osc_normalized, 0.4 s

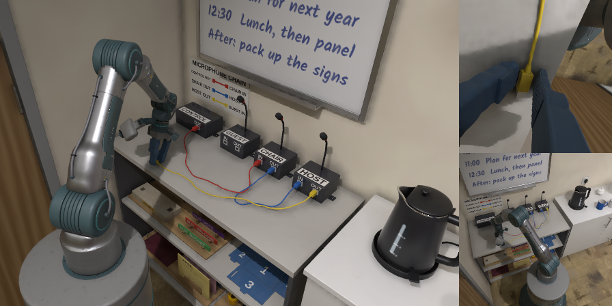R 445 252 777, -30 -1 -96, -95 -3 30, 23. Base. Camera -264 -744 1663, 62 53 -57, 67 -74 3

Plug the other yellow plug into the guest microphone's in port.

[-0.003, -0.004, -0.026, -0.005, 0.000, 0.002, 1.00, 0.000, 0.000, 0.000]
